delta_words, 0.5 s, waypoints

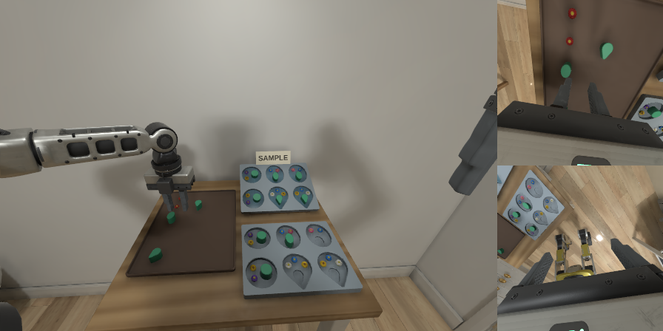R 258 97 120, 0 100 0, 90 0 -44, 110. L -203 362 409, 0 100 0, 100 0 -1, 32. Base. Camera 430, 0 49 87, 100 0 0

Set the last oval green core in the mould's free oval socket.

R right 0 L left 32 down 14 away 8 tipaway 0 B500500500
